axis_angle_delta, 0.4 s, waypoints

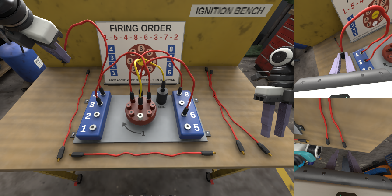R 326 -446 82, -64 -1 -77, 2 -100 0, 38. L 532 297 255, 49 9 -86, -24 -94 -24, 16. Base. Head 0 50. Camera 147 0 490, 64 0 -77, 0 -100 0

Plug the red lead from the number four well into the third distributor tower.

right position: 0.0 0.0 0.0; rotation: -0.44 -0.83 0.35 0.1
left position: -8.3 -7.5 6.7; rotation: -0.40 -0.66 0.64 20.5; gripper: 0.0
